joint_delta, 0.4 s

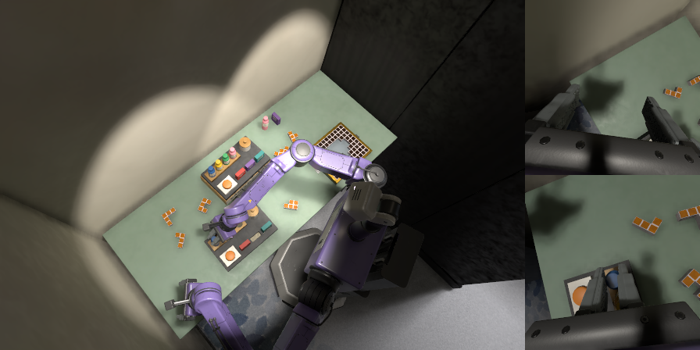R joints 98 -6 86 73 69 68 2, 500 233 125, 26 47 -85, 88 -48 0, 20. L joints 154 92 54 117 35 121 10, 459 471 243, 43 25 -87, 50 -87 0, 94. Torso joints 705. Base. Camera 264 386 1444, 14 -34 -93, -87 -48 5

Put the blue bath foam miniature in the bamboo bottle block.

R481498487501487481512497 L500500500500500500500501 B500500500
